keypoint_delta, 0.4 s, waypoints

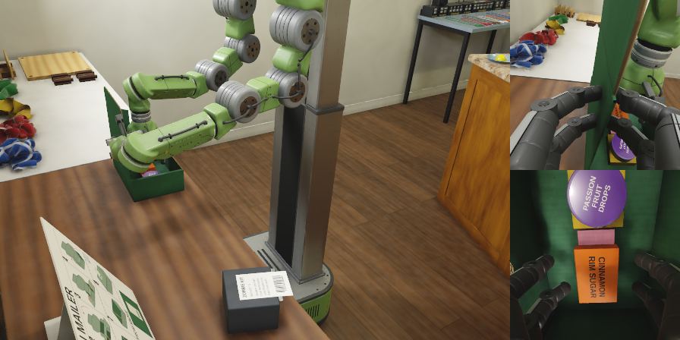R -335 751 1342, 0 100 0, -88 0 -47, 88, tips 19 -52 147, 18 52 147, -18 52 147, -18 -38 148. L -364 618 1209, -40 33 85, 88 -13 46, 2, tips 18 20 144, 18 2 141, -18 -2 143, -18 14 144. Base. Camera 800, 2 50 87, 100 -3 0

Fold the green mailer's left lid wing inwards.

R511417549474503448526491475t500515500i500483500m500482500r500507498 L503506502497502497505501501t500481492i500519487m500529481r500470483 B500500500
